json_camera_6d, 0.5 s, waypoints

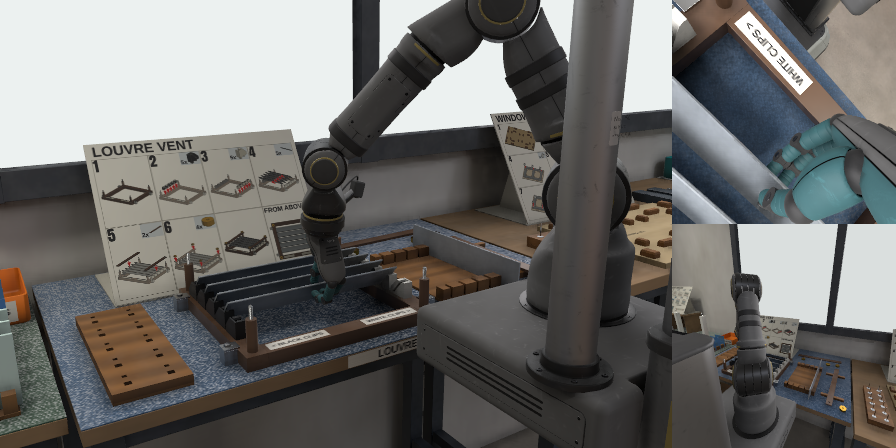R -30 99 1009, -34 51 79, 36 85 -40, 9, tips 13 28 104, 20 50 105, 6 50 105. Base. Camera 421, -1 -96 -26
{"arm": {"position": [-0.030, 0.099, 1.009], "rotation": [0.871, -0.146, 0.469, 0.356, 0.845, -0.398], "gripper": 0.009, "thumb": [0.013, 0.028, 0.104], "index": [0.020, 0.050, 0.105], "middle": [0.006, 0.050, 0.105]}, "base": [0.000, 0.000, 0.000]}

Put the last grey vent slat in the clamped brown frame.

{"arm": {"position": [-0.022, 0.080, 0.991], "rotation": [0.880, -0.133, 0.457, 0.342, 0.843, -0.414], "gripper": 0.012, "thumb": [0.013, 0.027, 0.104], "index": [0.020, 0.052, 0.105], "middle": [0.006, 0.052, 0.105]}, "base": [0.000, 0.000, 0.000]}
